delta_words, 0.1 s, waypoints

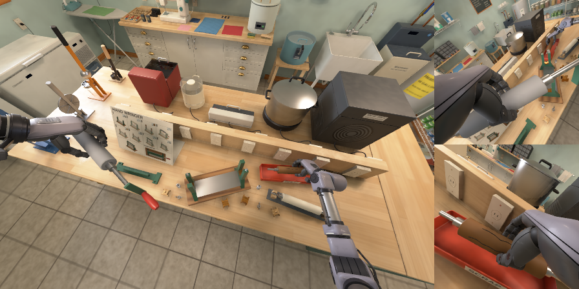R 460 807 291, -17 98 8, 5 -7 100, 37, tips 15 20 125, 23 72 125, 5 73 125, -13 73 122, -33 71 110. L -381 394 214, 11 99 -9, -64 0 -76, 38, tips 15 -20 124, 23 -72 126, 5 -73 126, -13 -73 122, -33 -71 109. Base. Head 0 60. Camera 902, 0 87 50, 100 0 0

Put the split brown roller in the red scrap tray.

R down 30 away 1 tipnear 1 ccw 1 close 15t502526493i499488498m500492498r500496499l498499500 L up 4 tipaway 0 close 15t501475493i501513497m500507498r499504499l499502500 B500500500
